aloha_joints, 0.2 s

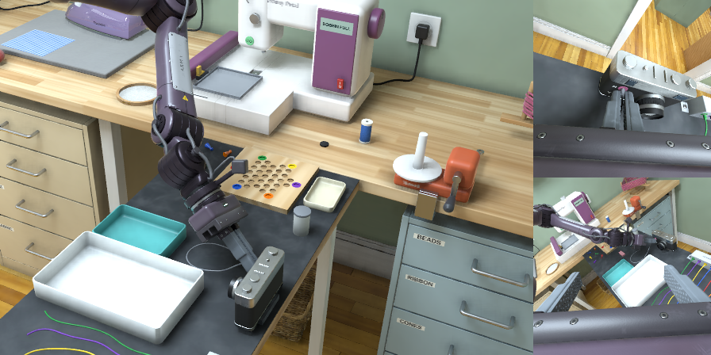R joints 9 55 9 138 -69 23 -94, 360 -86 1119, 13 91 -40, 92 -26 -29, 110. L joints 16 66 -58 107 10 -36 -80, 539 299 813, 80 1 -60, 29 -88 37, 4. Torso joints 735. Camera 1125 -340 1579, -54 62 -56, 74 67 3
[0.284, 1.153, -1.018, 1.863, 0.167, -0.626, -1.393, 0.04, 0.152, 0.968, 0.161, 2.409, -1.197, 0.404, -1.644, 1.00, 0.735]

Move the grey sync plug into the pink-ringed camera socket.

[0.285, 1.153, -1.018, 1.863, 0.164, -0.627, -1.392, 0.21, 0.152, 0.968, 0.161, 2.409, -1.197, 0.404, -1.645, 1.00, 0.735]
